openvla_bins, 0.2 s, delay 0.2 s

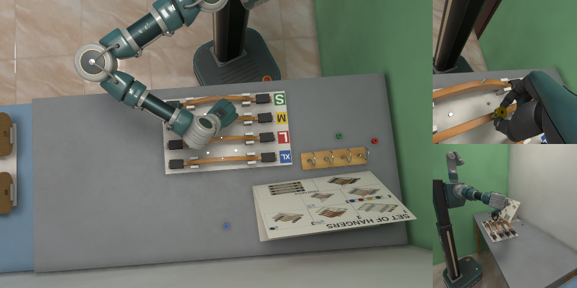R 12 -94 1226, 1 13 99, 65 -76 9, 6, tips 15 32 124, 16 61 125, 7 45 62, -10 43 56, -22 42 51. Base. Camera 2119, -1 -13 -99

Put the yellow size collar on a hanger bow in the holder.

128 128 130 128 128 128 0 128 128 128 128 128 128 128 128 128 128 128 128 128 128 128 128 128 128
